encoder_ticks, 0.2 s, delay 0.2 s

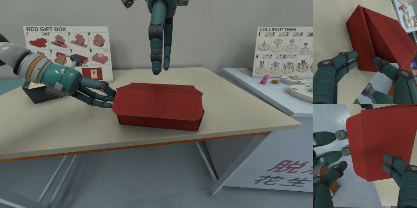R joints 100 35 -74 85 -74 92 -100, 435 -8 183, -20 3 -98, 97 -15 -20, 74, tips 0 -46 146, 12 45 147, -12 45 147. L joints 30 50 -22 109 -98 60 -74, 463 136 73, 27 -72 -64, -40 -69 60, 31, tips 0 25 145, 12 -23 147, -12 -23 147. Torso joints 474. Base. Head 0 35. Camera 196 0 243, 82 0 -57, 0 -100 0
3187,2447,1203,3018,1201,3094,912,74,0,-46,146,12,45,147,-12,45,147,2392,2619,1797,3291,936,2725,1208,31,0,25,145,12,-23,147,-12,-23,147,474,0,0,2048,2048,2446

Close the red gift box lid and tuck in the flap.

3149,2529,1233,3102,1216,3048,966,66,0,-42,146,12,40,147,-12,41,147,2394,2618,1794,3292,929,2727,1214,30,0,23,145,12,-23,147,-12,-24,147,473,0,0,2048,2047,2445
